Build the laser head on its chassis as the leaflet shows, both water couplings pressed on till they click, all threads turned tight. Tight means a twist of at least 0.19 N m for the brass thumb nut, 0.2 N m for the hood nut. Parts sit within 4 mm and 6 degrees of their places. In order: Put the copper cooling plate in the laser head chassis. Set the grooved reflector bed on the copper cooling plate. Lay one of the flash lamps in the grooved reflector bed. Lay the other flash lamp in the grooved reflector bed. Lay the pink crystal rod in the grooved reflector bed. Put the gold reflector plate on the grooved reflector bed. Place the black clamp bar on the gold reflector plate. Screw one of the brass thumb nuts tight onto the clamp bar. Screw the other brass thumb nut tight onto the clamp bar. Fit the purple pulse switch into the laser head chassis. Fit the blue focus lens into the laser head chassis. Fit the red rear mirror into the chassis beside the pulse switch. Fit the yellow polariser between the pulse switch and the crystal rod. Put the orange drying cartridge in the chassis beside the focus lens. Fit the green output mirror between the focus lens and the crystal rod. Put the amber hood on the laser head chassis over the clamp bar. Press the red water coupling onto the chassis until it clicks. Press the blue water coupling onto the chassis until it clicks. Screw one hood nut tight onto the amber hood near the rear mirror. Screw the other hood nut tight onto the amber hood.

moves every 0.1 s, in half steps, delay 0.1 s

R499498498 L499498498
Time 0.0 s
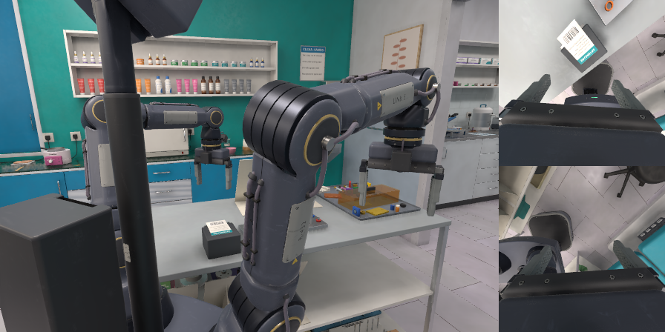C513 R575554381500600500589500455110e515507332 L470571477500600500589500455110e408509429

R499494498 L499494498
R499484498e500484500 L499484498e500484500
R497470500e499468498 L499470498e500468500
R499456498e499456498 L499456498e500456500
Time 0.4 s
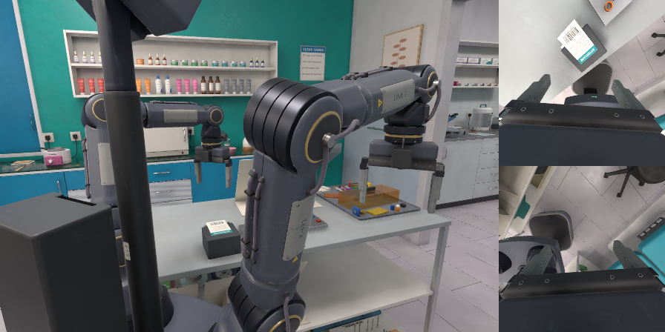C513 R575552381500600500589500455110e515506333 L471569477500600500589500455110e408508429

R498446497e500456500 L497446500e500456500
R499444498e501456502 L499444498e499456498
R497452500e500458500 L498452497e499458498
R499456498e500458500 L499456498e500458500
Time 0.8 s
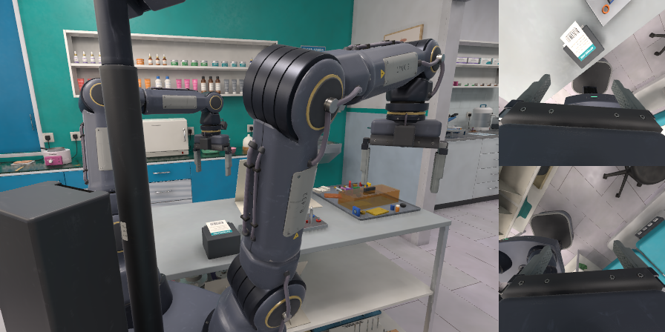C513 R575540381500600500589500455110e515495333 L470557477500600500589500455110e408496429

R498458497e499458498 L497458500e500458500
R499458498e500456500 L499458498e500456500
R497456500e500456500 L499454498e500456500
R499456498e500456500 L499456498e500456500
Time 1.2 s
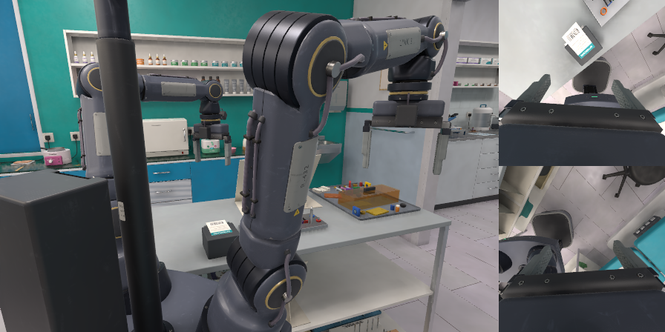C513 R575532381500600500589500455110e515486333 L470548477500600500589500455110e408488429

R499456498e499458498 L497458500e500456500
R499462498e499458498 L499462498e500458500
R496472498e497460500 L499470498e498460501
R498486497e497476500 Le498476501
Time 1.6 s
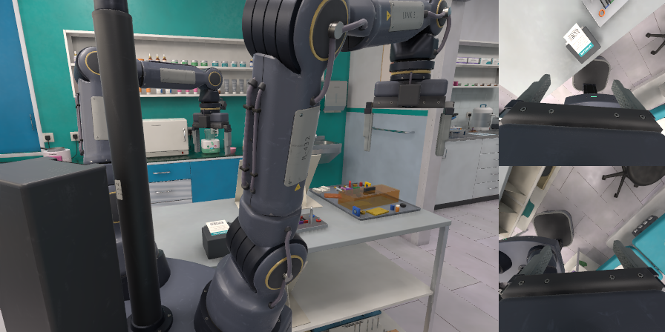C513 R575524381500600500589500455110e515480333 L471541477500600500589500455110e408481429

R499494498
hold
hold
hold
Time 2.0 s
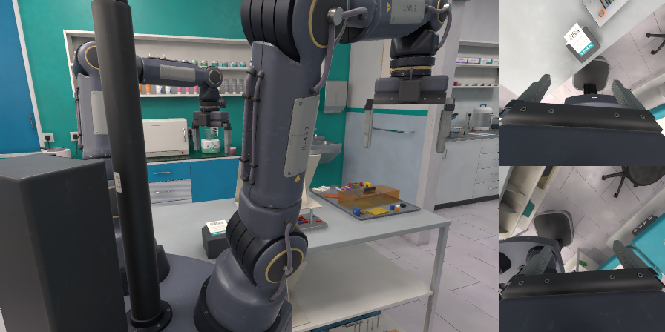C513 R575524381500600500589500455110e515477333 L470541477500600500589500455110e408478429

E501500
E512501
E534504
E564507
E596510
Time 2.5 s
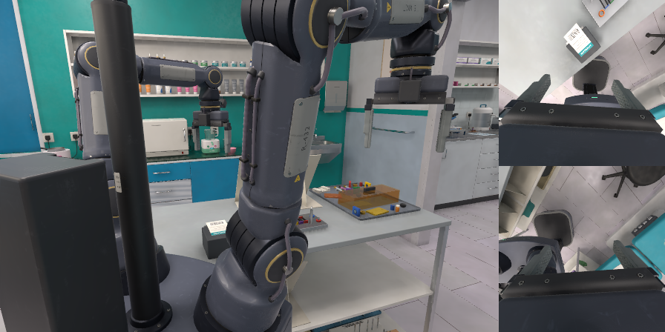C513 R575523381500600500589500455110e515477333 L471541477500600500589500455110e408478429

E625513
E647516
E662518
L498498498 E669518
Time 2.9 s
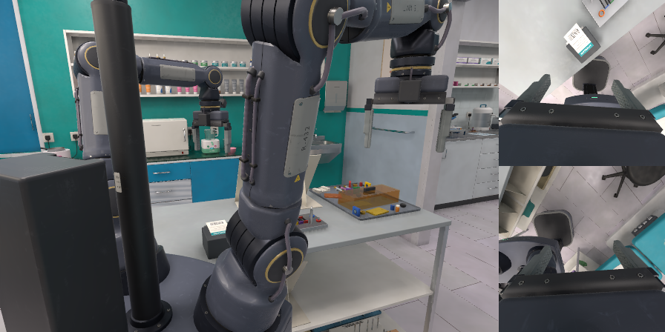C513 R575523381500600500589500455110e515477333 L471541477500600500589500455110e408478429

E665517
E652516
E634514
E607512
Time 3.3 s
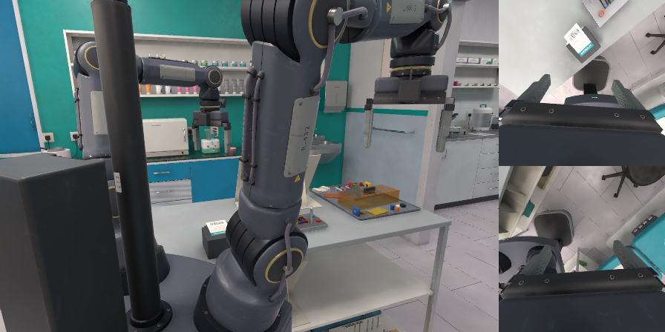C513 R575523381500600500589500455110e515477333 L470541477500600500589500455110e408478429

E574508
hold
hold
hold
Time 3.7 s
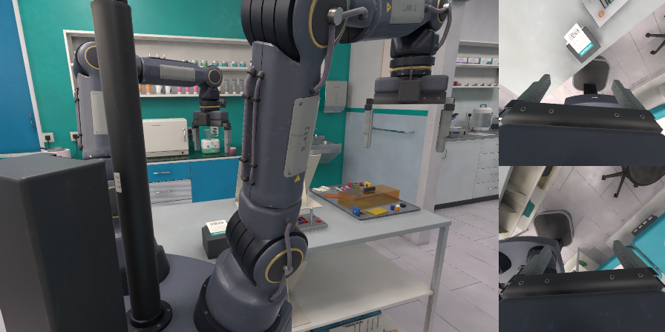C513 R575523381500600500589500455110e515477333 L470541477500600500589500455110e408478429

hold
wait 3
E501506
E504526
E507555
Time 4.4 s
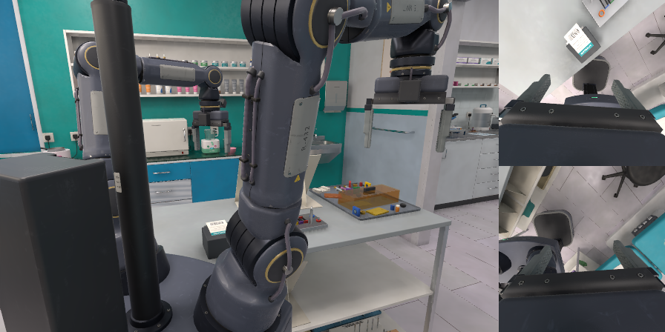C513 R575523381500600500589500455110e515477333 L470541477500600500589500455110e408478429

E510579
E510584
E508567
hold
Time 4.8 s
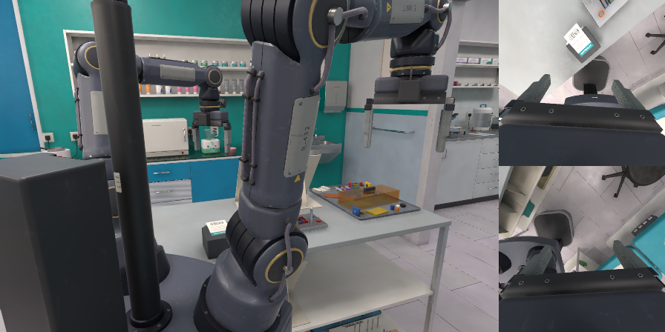C513 R575523381500600500589500455110e515477333 L470541477500600500589500455110e408478429

hold
hold
hold
hold
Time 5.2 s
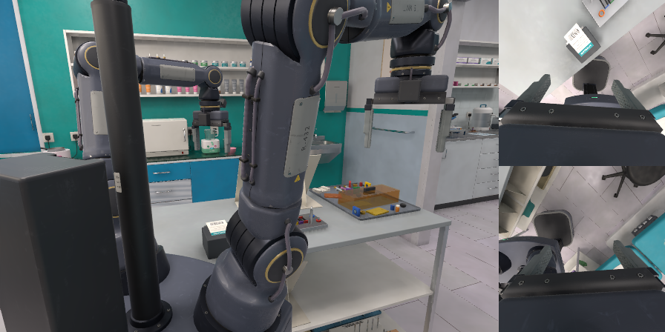C513 R575523381500600500589500455110e515477333 L470541477500600500589500455110e408478429

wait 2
B499501500
B495504498
B490507496
B485511495
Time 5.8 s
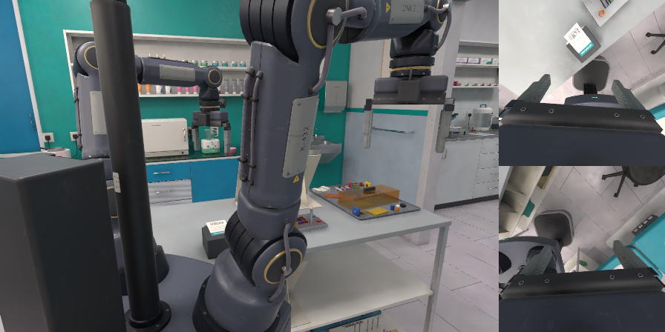C513 R574524380500600500589500454110e514477332 L470541476500600500589500455110e408478429

B480515493
B475519491
B470522489
B466526488
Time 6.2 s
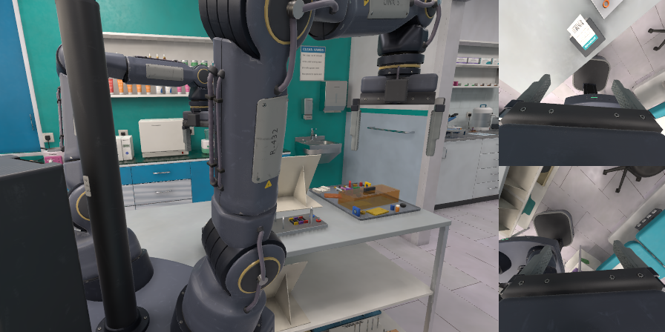C513 R563524371500600500588500452110e501477324 L461541470500600500588500452110e397478424

B461530486
B458532485
B455534484
B451538483
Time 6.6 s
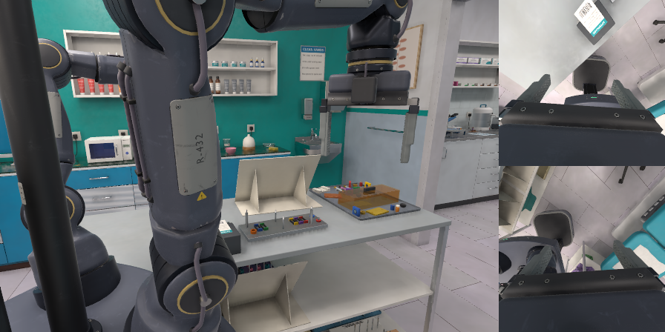C513 R546523360500600500586500449110e486477316 L448540462500600500586500449110e385478419

B448540482
B444542480
B442544479
B441545479
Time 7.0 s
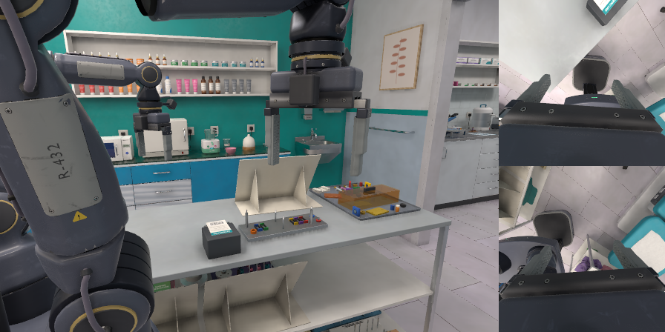C513 R517523341500600500583500444110e452477300 L425540449500600500583500444110e358478410

B439547478
B440546478
B438548478
B438548478
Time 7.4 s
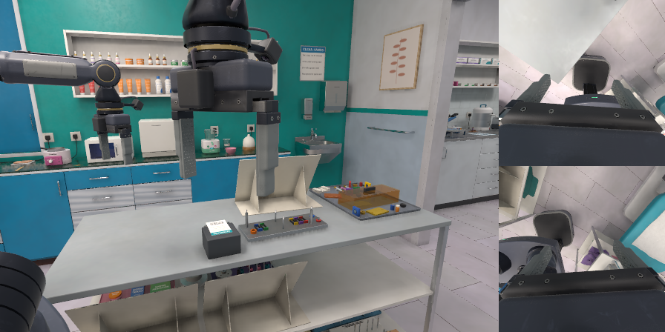C513 R487524324500600500579500439110e419477287 L402541438500600500579500439110e332478403

B439547478
B440546479
B441545479
B442545479
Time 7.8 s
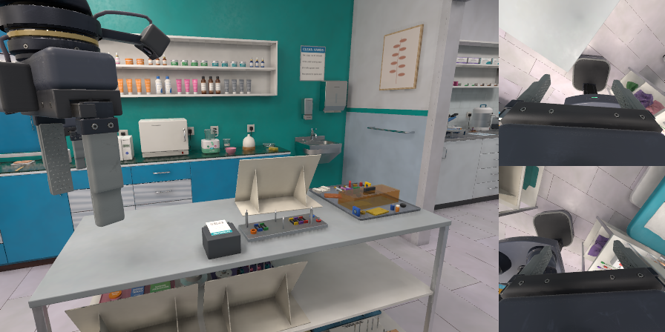C513 R455523309500600500575500434110e385477277 L378540427500600500575500434110e306478397

B444544480
B447541481
B449539482
B451537483
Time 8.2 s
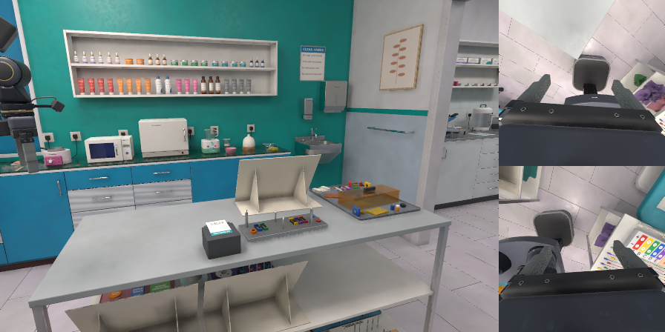C513 R427523297500600500571500430110e355477269 L356541420500600500571500430110e282478394

B455534484
B459531485
B464527487
B468524489
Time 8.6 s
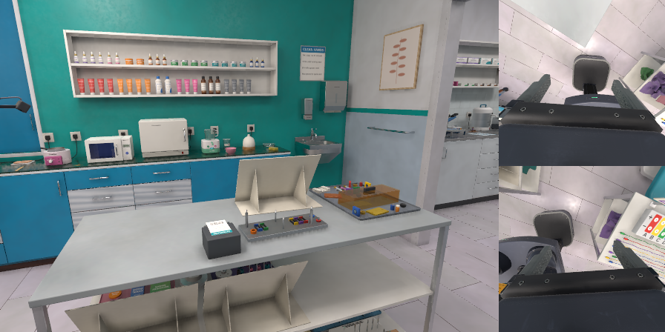C513 R404523289500600500568500427110e331477264 L338540415500600500568500427110e264478392

B473521490
B477517492
B482513494
B487509496
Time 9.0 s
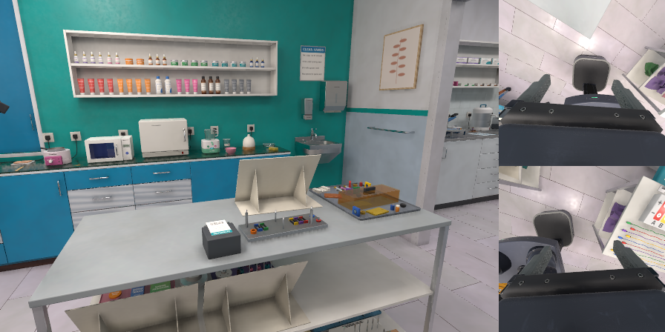C513 R391523285500600500566500425110e318477262 L328540412500600500567500425110e254478391

B493506497
hold
hold
hold
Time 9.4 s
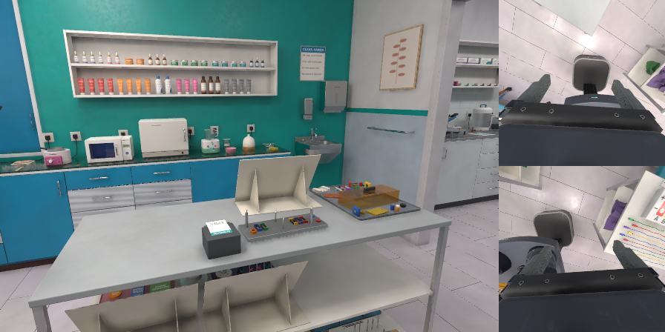C513 R389523285500600500566500425110e315477261 L327541412500600500566500425110e252478391

hold
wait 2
B500501500
B501504500
B503508499
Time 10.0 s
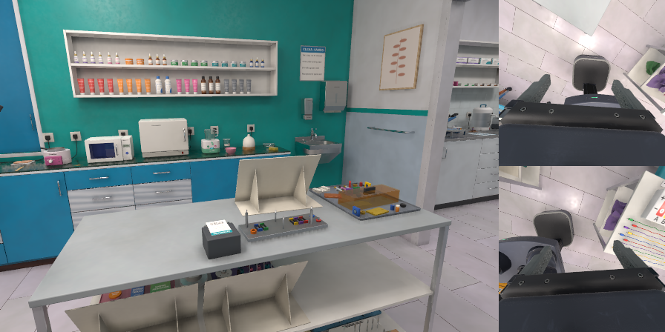C513 R389523285500600500566500425110e315477262 L327541412500600500566500425110e251478392

B504513498
B505517498
B506521498
B507524498
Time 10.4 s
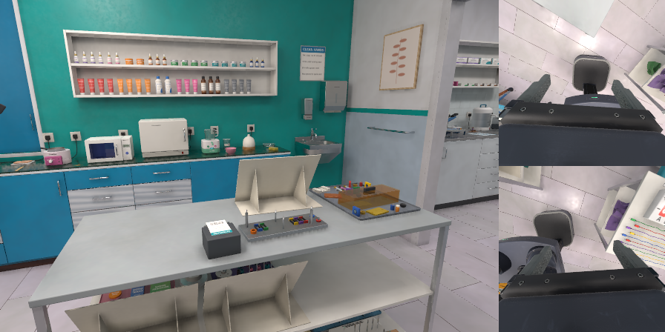C513 R387524289500600500566500425110e313477266 L325540416500600500566500425110e250478396

B509529497
B510533496
B511536496
B512539496
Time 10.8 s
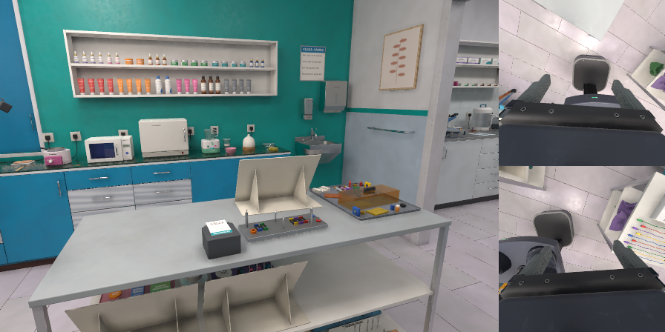C513 R381523300500600500565500424110e306477280 L321541429500600500565500424110e244478410

B513543495
B514546495
B515551495
B516554494
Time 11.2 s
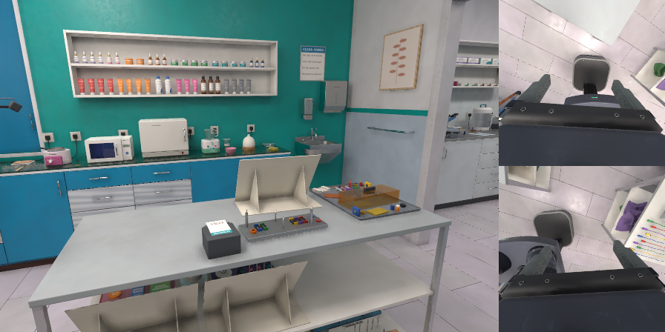C513 R373524316500600500564500423110e297477297 L314540445500600500564500423110e237478429

B517557494
B518558494
B519562493
B519563493
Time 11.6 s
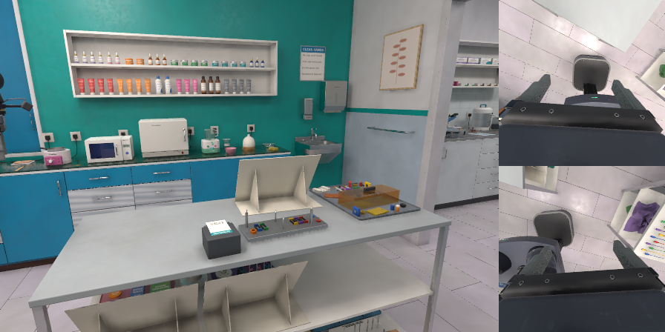C513 R363523336500600500563500422110e286477320 L306540467500600500563500422110e229478452

B520566493
B521568493
B522570492
B521571492
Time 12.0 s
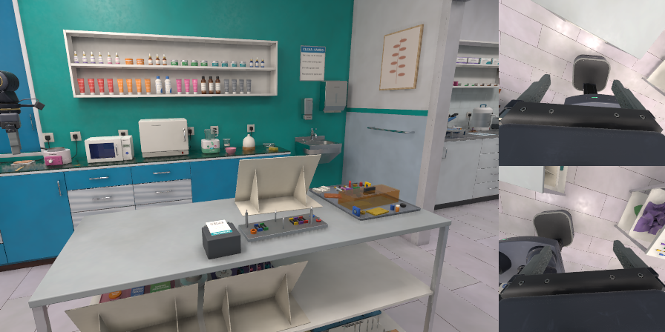C513 R351523361500600500561500421110e275477346 L298541492500600500561500421110e220478480

B522574492
B522573492
B524576492
B523575492
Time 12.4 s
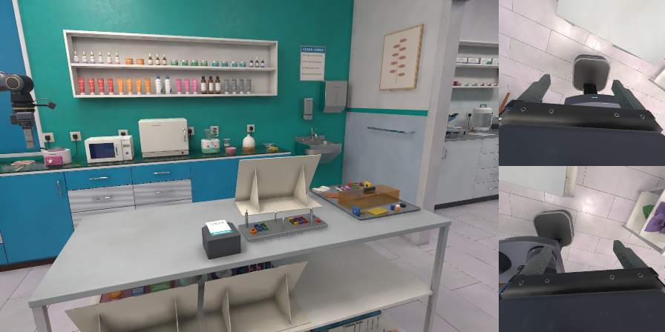C513 R339523388500600500559500419110e262477375 L289540520500600500559500419110e211478510

B523576492
B523577492
B524578492
B524577491
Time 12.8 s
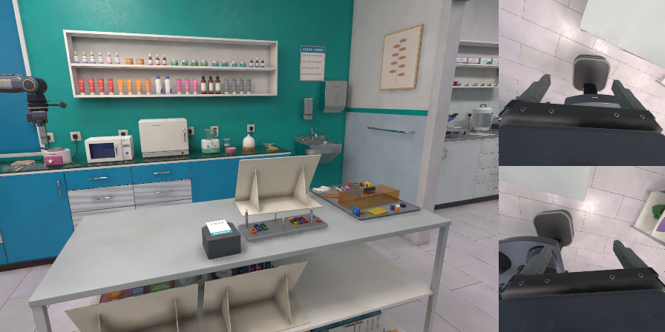C513 R327524416500600500557500418110e250477406 L280540550500600500557500418110e202478542

B523575492
B523575492
B523575492
B522573492
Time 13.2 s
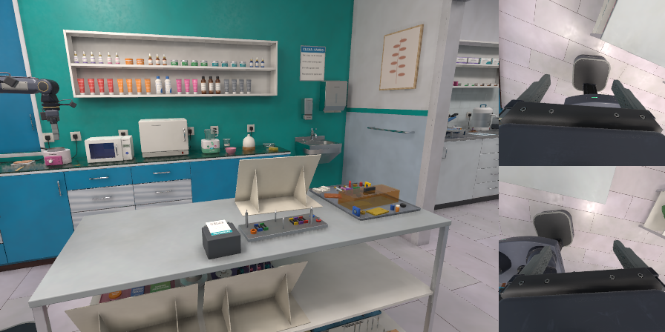C513 R318523442500600500556500417110e242477429 L273540576500600500556500417110e196478566

B522572492
B522572492
B521569493
B520567493
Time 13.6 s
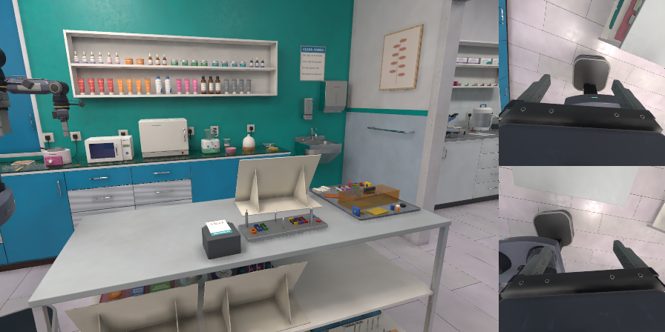C513 R306523473500600500553500415110e229477465 L266541609500600500553500415110e187478603

B520566493
B519562493
B519562493
B518559493
